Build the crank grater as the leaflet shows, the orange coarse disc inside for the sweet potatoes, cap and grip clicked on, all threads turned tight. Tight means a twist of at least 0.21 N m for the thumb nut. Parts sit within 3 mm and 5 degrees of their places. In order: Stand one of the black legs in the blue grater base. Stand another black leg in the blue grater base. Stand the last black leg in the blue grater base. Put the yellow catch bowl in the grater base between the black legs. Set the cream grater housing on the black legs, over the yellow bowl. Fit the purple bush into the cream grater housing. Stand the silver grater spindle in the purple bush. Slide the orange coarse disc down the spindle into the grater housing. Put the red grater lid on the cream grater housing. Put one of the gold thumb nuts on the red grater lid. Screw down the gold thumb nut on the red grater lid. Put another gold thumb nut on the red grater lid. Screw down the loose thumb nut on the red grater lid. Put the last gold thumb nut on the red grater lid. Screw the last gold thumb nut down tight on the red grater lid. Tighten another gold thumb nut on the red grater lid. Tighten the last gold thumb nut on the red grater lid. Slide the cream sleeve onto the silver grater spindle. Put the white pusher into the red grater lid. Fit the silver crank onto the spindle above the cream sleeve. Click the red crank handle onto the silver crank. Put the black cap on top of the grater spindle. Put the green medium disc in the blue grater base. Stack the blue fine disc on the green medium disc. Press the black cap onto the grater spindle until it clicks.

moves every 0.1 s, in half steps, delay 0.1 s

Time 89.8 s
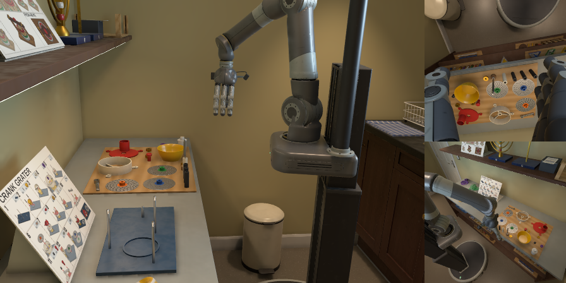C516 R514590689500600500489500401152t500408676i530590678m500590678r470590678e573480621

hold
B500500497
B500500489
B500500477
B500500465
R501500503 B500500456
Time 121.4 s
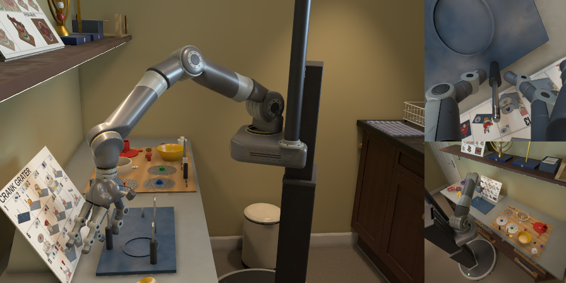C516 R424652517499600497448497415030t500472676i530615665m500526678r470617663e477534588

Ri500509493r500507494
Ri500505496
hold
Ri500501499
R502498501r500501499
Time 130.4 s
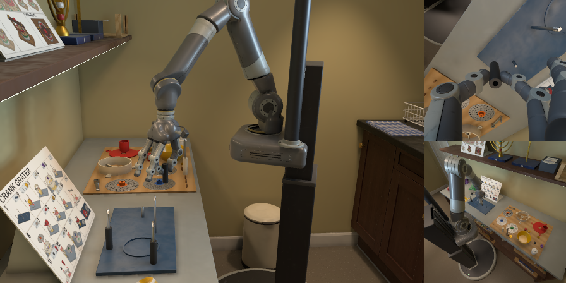C516 R459621570498600499432498426014t500479675i530595676m500517678r470595676e513487624

R485470390497500501500e469520469
R488472400
R490480416497498501500
R491494437
R495512462497500501500
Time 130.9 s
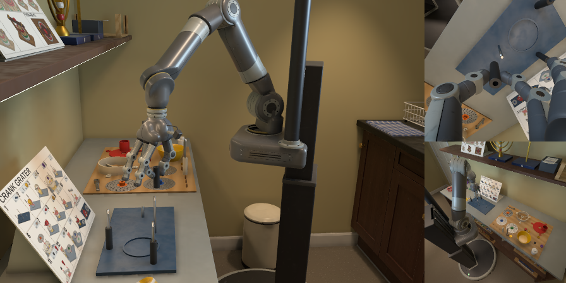C516 R456615544498600498433497426014t500479675i530595676m500517678r470595676e505493615

R496516482
R499510496
hold
hold
hold
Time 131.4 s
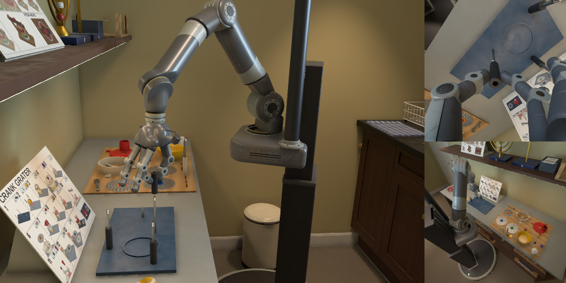C516 R456617542497600497433496426014t500479675i530595676m500517678r470595676e503494613

R500504500
R500508500
R499512502
R499514502
R500512500
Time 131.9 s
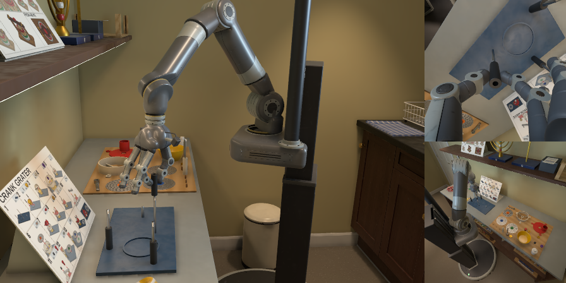C516 R455620542497600497433496426014t500479675i530595676m500517678r470595676e502495613

R500510500
R502506501
R502504501
hold
hold
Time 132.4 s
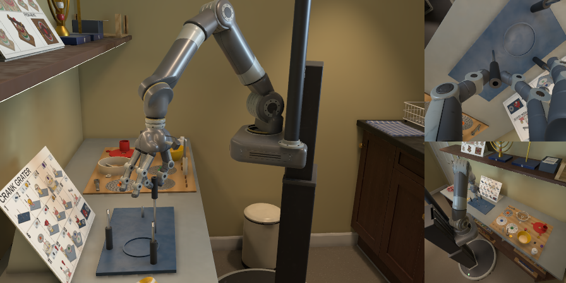C516 R456622542497600497433496426014t500479675i530595676m500517678r470595676e501496612

hold
R500514500
R500530500
R500550500
R500562500
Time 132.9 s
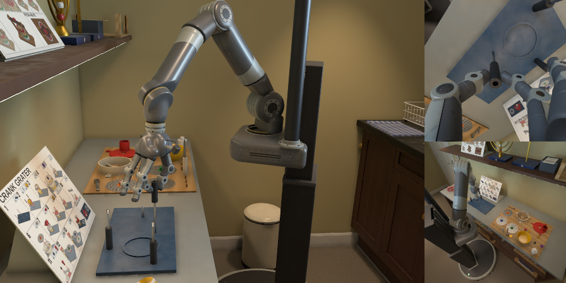C516 R455628542498600497433496426014t500479675i530595676m500517678r470595676e499498610

R499568502
R499568502
R500566500
R500564500
R499552502
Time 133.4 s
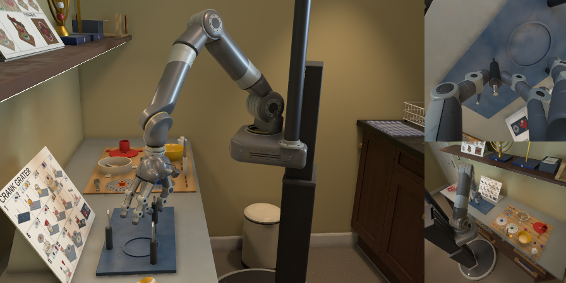C516 R455647542498600497433496426014t500479675i530595676m500517678r470595676e490506604

R500536500
R500520500t500509497m500487495
R500510500t500507498m500490497
Rt500502499m500497499
Rt500499500m500501500
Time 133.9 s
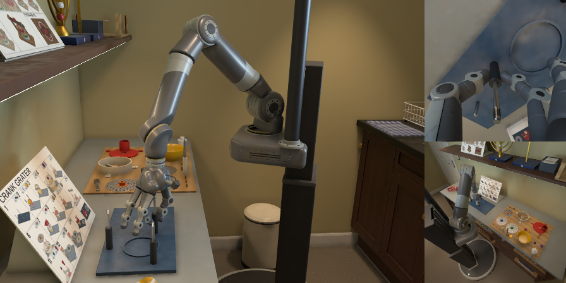C516 R455653542497600497433496426014t500479675i530595676m500517678r470595676e488509602

Rt500498500m500502500
Rt500497500m500503500
Rt500496500m500504500
Rt500494500i500514492m500506500r500514492
Rt500496500i500517491m500505500r500520489
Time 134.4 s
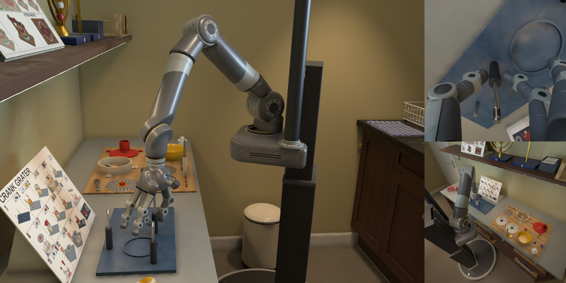C516 R455653542497600497433496426025t500474676i530598675m500522678r470598675e488509602

Ri500517490r500520488
Ri500516489m500502500r500516489
Ri500512491r500510492
Ri500509493r500507494
hold
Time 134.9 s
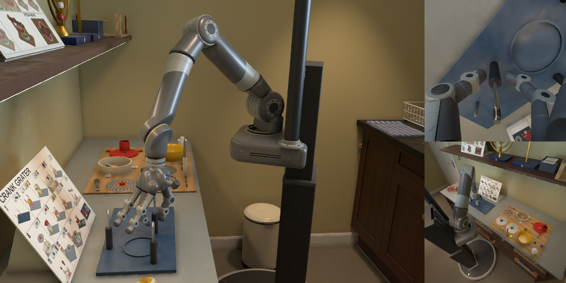C516 R455653542497600497433496426030t500472676i530622659m500526678r470623659e488509602

Ri500502498
Ri500502498
R500498500i500503497
R502482501
R501464503
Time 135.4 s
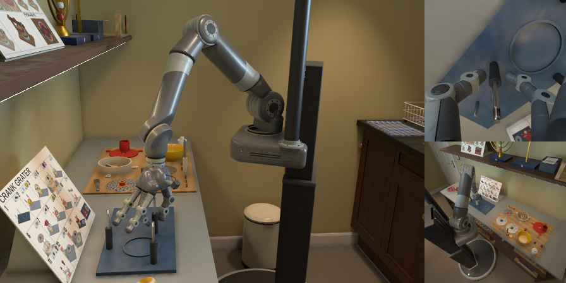C516 R455652542497600497433496426030t500472676i530622659m500526678r470624657e488509602

R499460502i500504496
R499464502
R500480500
R501492498
hold
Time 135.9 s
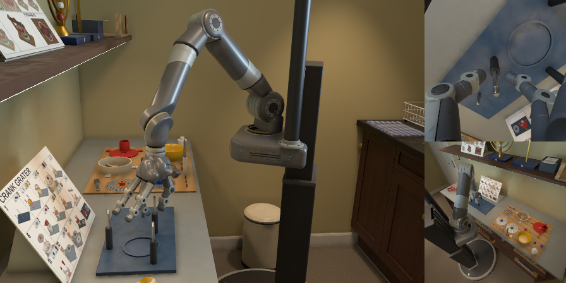C516 R455644542497600497433496426030t500472676i530622659m500526678r470624657e492505605

hold
Rt500499500
Rt500490504i500499501m500509503r500496504
Rt500470507i500488509m500526505r500485511
Rt500450504i500482513m500548504r500475517
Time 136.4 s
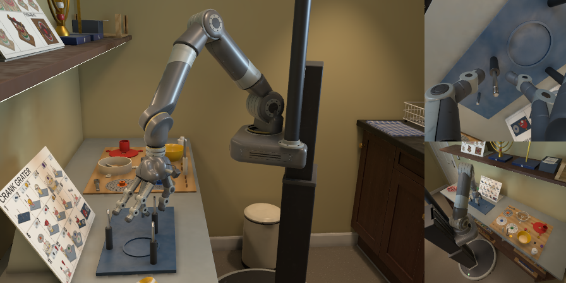C516 R455644542497600497433496426051t500462680i530619662m500536681r470619662e492505605

Rt500447497i500477514m500549498r500472516
Rt500462494i500479511
Rt500479494i500486506m500520495
hold
hold
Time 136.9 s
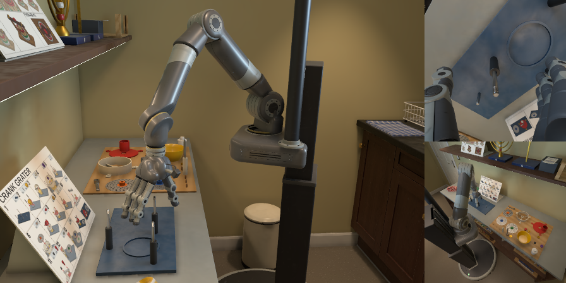C516 R455644542497600497433496426152t500410677i530591678m500589679r470592678e492505605

R499480502
R499458502
R500436500
R499426502
R501436509
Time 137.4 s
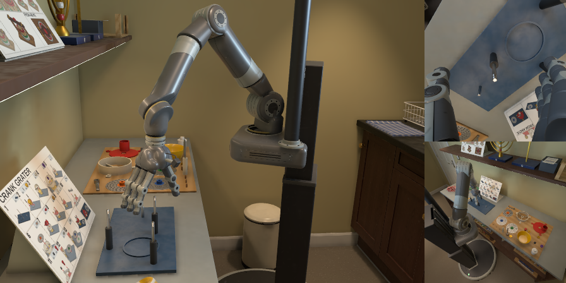C516 R455631542497600496433495426152t500407676i530591678m500591678r470591678e498499609

R500456523
R497478550501498498500
R494494574501496498500
R491506599501496498500
R492512616501496498500
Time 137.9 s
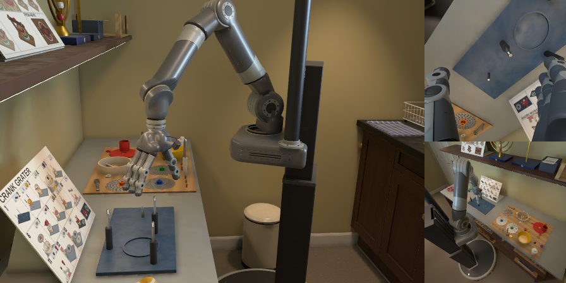C516 R454625559498600497434496425152t500407676i530591678m500591678r470591678e504493620

R491514623503496499500
R491512624503496499500
R491512623503496499500
R493512623502496501500
R493512623500496500500
